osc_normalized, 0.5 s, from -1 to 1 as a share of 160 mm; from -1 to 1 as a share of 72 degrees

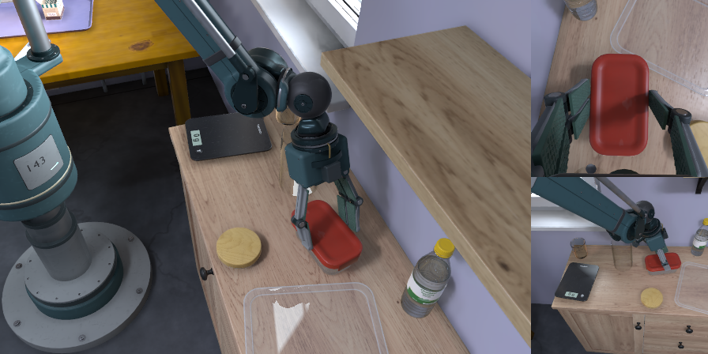R 921 139 79, 33 -15 -93, -47 -88 -2, 97. Camera 1118 -455 896, -35 58 -73, 85 53 2

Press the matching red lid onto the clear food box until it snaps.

[-0.004, -0.001, 0.029, 0.000, 0.000, 0.000, -0.08]
